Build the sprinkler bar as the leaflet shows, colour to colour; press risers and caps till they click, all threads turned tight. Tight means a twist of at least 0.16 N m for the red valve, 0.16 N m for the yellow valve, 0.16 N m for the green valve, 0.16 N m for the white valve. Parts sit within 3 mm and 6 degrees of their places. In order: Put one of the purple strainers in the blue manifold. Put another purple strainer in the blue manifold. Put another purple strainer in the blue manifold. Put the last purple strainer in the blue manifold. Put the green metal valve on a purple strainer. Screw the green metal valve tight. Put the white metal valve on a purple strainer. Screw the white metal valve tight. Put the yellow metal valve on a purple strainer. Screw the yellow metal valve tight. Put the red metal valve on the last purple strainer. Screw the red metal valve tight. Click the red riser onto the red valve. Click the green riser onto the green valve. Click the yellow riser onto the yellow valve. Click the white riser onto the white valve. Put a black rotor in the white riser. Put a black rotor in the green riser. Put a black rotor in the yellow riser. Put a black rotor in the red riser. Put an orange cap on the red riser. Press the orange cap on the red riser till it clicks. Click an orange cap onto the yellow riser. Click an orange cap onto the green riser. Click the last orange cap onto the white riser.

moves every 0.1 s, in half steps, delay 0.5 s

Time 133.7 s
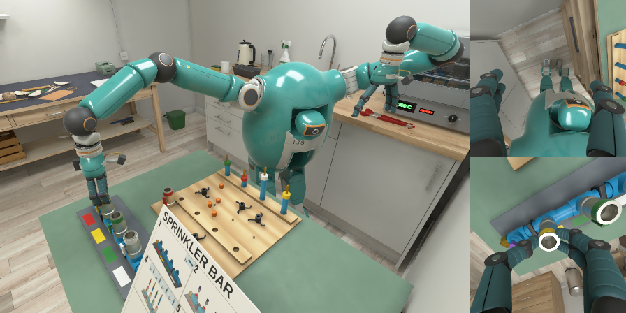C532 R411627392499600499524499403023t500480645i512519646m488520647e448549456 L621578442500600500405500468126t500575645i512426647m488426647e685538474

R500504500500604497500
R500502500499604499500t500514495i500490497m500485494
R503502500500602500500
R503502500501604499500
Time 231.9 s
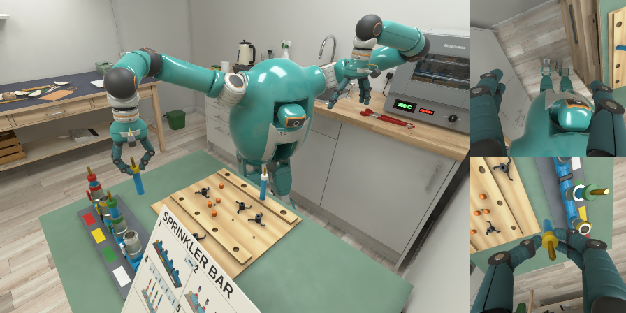C532 R431603397495600498411495455015t500484644i512516646m488518646e433549473 L607578461500600500406500466126t500575645i512426647m488426647e671538494

hold
hold
hold
R495504488499500501500
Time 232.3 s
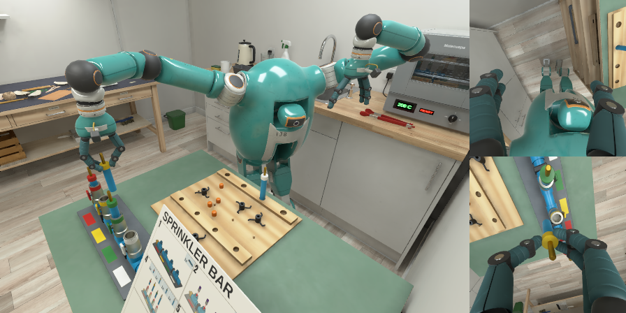C532 R416600396495600498411495455015t500484644i512516646m488518646e433551471 L607578461500600500406500466126t500575645i512426647m488426647e671538494

R491510478497500503500
R494514478497500503500
R495512486497500503500
R498510494
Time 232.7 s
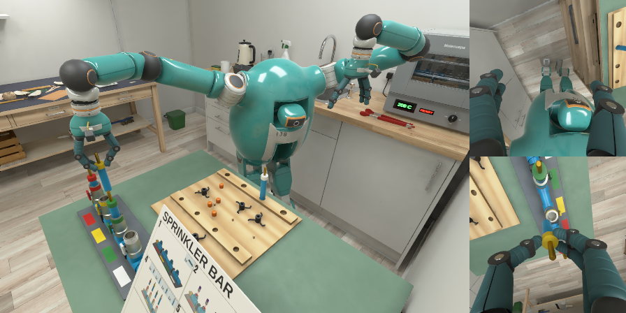C532 R414600396495600498411495455015t500484644i512516646m488518646e433551470 L607578461500600500406500466126t500575645i512426647m488426647e671538494

R499508499
R500510500
R499512501
R499512501
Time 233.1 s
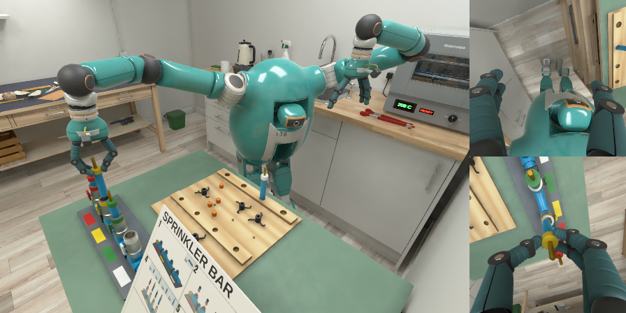C532 R412602392493600496411492455015t500484644i512516646m488518646e434553467 L607578461500600500406500466126t500575645i512426647m488426647e671538494

R500510500
hold
R500502500
hold
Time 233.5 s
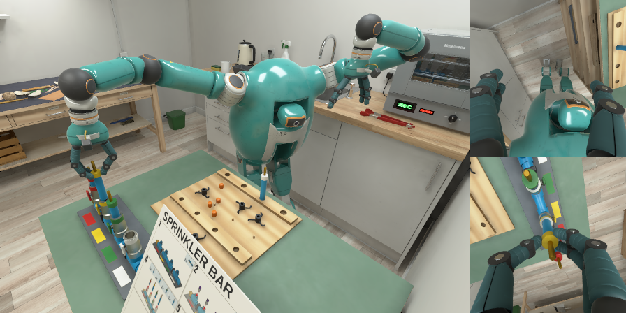C532 R412605392493600496411492455015t500484644i512516646m488518646e434554467 L607578461500600500406500466126t500575645i512426647m488426647e671538494

hold
R500508500t500518492i500486494m500486495
R500514500t500528484i500477489m500477490
R500518500t500532481i500473487m500473488
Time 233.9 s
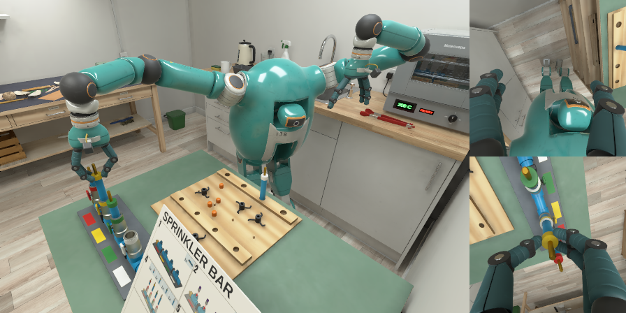C532 R412606392493600496411492455015t500484644i512516646m488518646e434554467 L607578461500600500406500466126t500575645i512426647m488426647e671538494

R500518500t500532480m500473487
R500518500i500473487
R500518500t500530483i500475488m500475489
R500524500t500524488i500479491m500479491
R500532500t500527486i500477490m500476490
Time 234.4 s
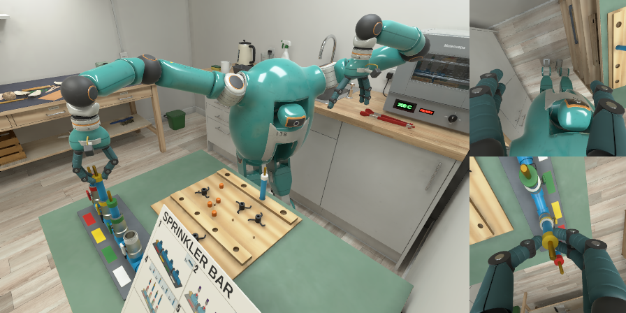C532 R412609392493600496411492455014t500486644i512515646m488517646e434554467 L607578461500600500406500466126t500575645i512426647m488426647e671538494

R501538499t500530482i500474487m500474488
R500544500t500531481i500473487m500473488
R499546499
hold
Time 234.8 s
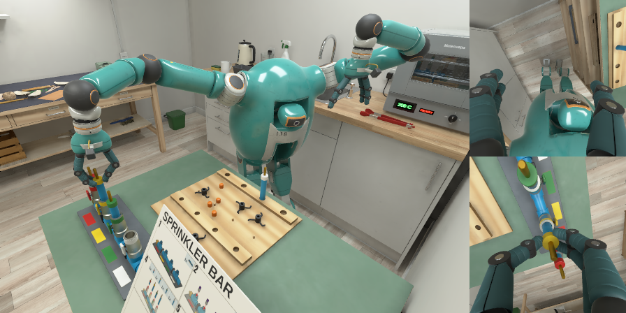C532 R412611392493600495411491456013t500486644i512515646m488518646e433553468 L608578461500600500406500466126t500575645i512426647m488426647e671538494

R499544499
hold
R499542499
R499530499
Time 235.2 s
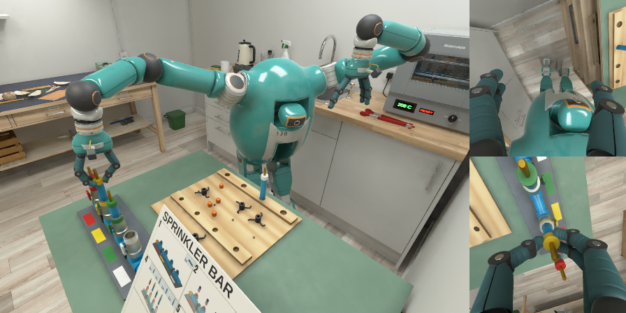C532 R412611392492599493411490456013t500487643i512516645m488519645e433553468 L608578461499600500406500466126t500575645i512426647m488426647e671538494

R499516499
R499502499
R500492500
R500490500
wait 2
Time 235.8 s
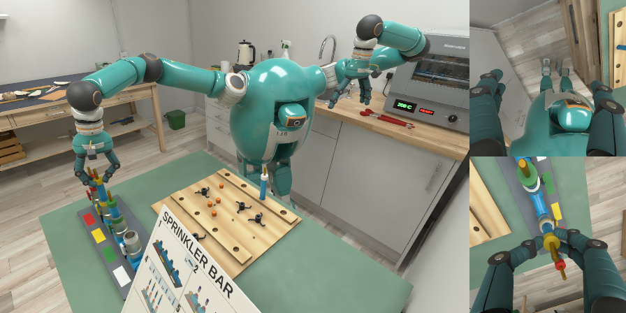C532 R412611392492599494411490456013t500487642i512516646m488519645e433553468 L608578461500600501406500466126t500575645i512426647m488426647e671538494

hold
hold
R501496501t500517492i500486495m500486495
R501498501t500501500i500500501m500500501
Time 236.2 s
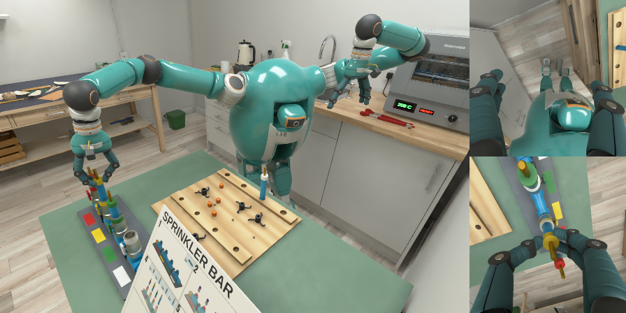C532 R412610392493600496411492455013t500486643i512515646m488518646e434554467 L607578461500600500406500466126t500575645i512426647m488426647e671538494

Rt500499500i500501500m500501500
R500500500t500498499i500502499m500502499
R500502500t500497499i500503499m500503499
Rt500494500i500507500m500505500
Rt500493501i500507500m500506500
Ri500505500m500502500
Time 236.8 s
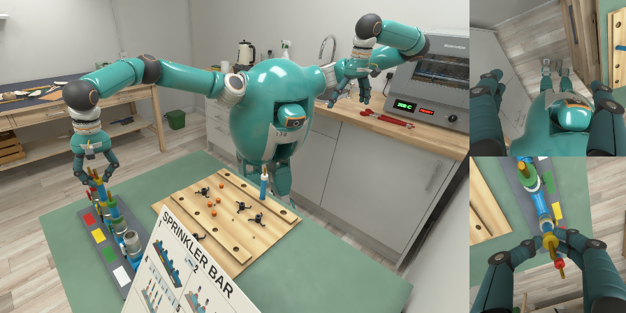C532 R412610392493600495411492455016t500484644i512517647m488519647e433553467 L607577461500600500406500466126t500575645i512426647m488426647e671538494

Ri500502500
Rt500498501m500499501
R500486500
R501458501
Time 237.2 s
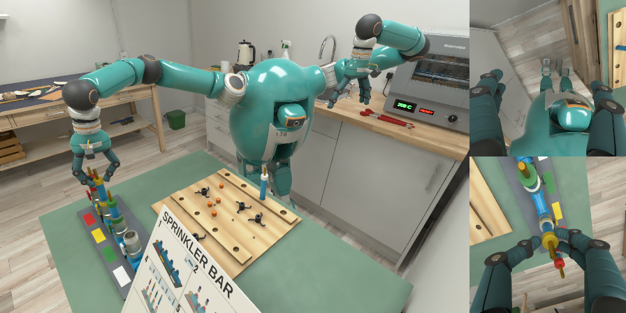C532 R412610392493600495411492455025t500480644i512521646m488523646e433554467 L607578461500600500406500466126t500575645i512426647m488426647e671538494

R511436504t500499500m500501500
R531432508
R557448513
R586476522
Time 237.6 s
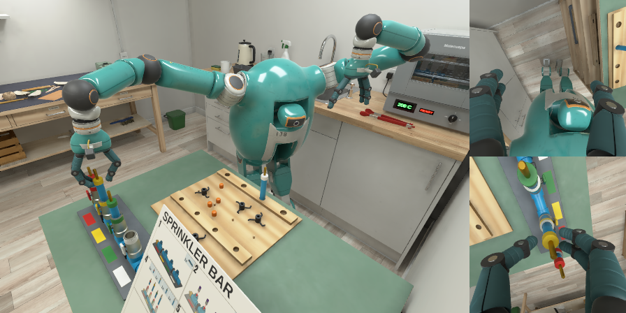C532 R412610392493600496411492455032t500476645i512525646m488525646e433554467 L607578461500600500406500466126t500575645i512426647m488426647e671538494

R603498526
R607506528
R608510525501500499500e496496514
R606512524
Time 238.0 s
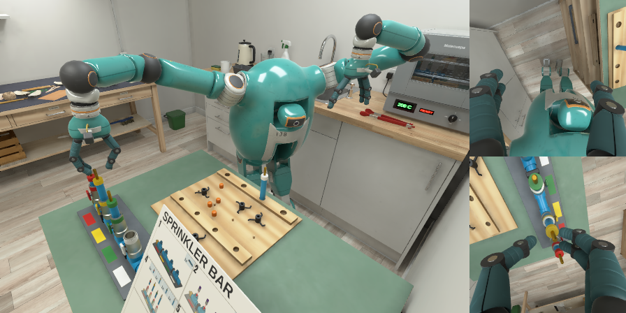C532 R417597393493600495411491455033t500474645i512525646m488525647e434551469 L607578461500600500406500466126t500575645i512426647m488426647e671538494

R605512525501500499500
R606514526
R608514525
R605514525
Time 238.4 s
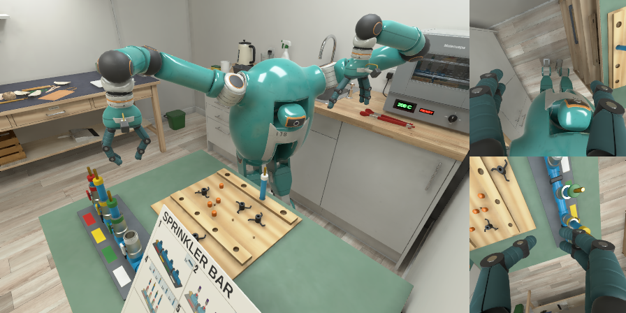C532 R436595398492600495411491455034t500474645i512525646m488525647e433548475 L607578461500600500406500466126t500575645i512426647m488426647e671538494

R605516525
R605518525503500500500
R606520526
R605520525500500500500
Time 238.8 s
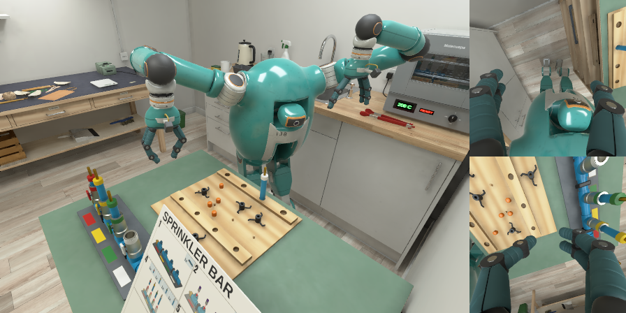C532 R463598405492600496411491455034t500474645i512525646m488525647e433549473 L607578461500600500406500466126t500575645i512426647m488426647e671538494

R603522526e536532429
R603524526e547530424
R603524523e560530420
R602530525
